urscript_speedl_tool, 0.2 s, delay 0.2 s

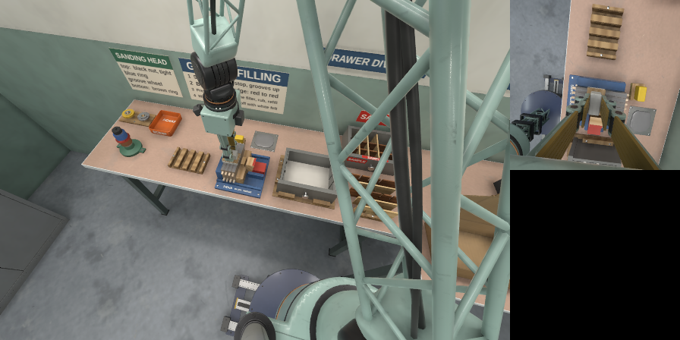R -93 627 466, 1 100 0, 23 0 97, 24. Camera 761, 0 85 53, 100 0 0

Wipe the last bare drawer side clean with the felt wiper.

speedl(in_tool([0.003, 0.103, 0.000, 0.09, 0.04, -0.01]), a=5)
rq_move(238)
